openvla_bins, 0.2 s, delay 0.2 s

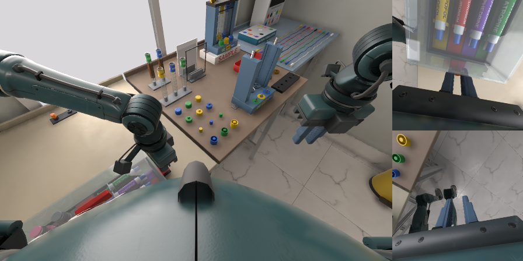R 264 19 388, 0 62 79, 100 -1 1, 22. L -99 100 460, 0 62 79, -68 -58 45, 14. Base. Head 0 52. Camera 1313, 0 -62 -79

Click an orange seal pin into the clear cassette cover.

128 128 128 128 128 128 51 128 127 126 128 128 128 0 128 128 128 128 128
